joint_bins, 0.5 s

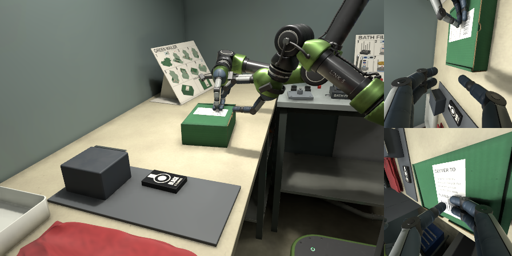R joints 4 15 86 82 -100 99, 540 -57 96, -5 64 -77, 7 -76 -64, 8, tips 0 -12 146, 12 12 147, -12 13 148. L joints -23 -17 140 -1 -101 17, 454 95 161, 86 -14 -49, -50 -3 -87, 39, tips 0 28 145, 12 -28 147, -12 -28 147. Torso joints 605. Base. Camera 294 880 393, 32 -87 -37, -94 -33 -4

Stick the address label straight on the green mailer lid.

115 110 153 127 140 137 36 128 128 128 128 127 128 128 126 127 127 128 129 128 128 128 79 128 128 128 128 128 128 128 128 128 128 128 128 128
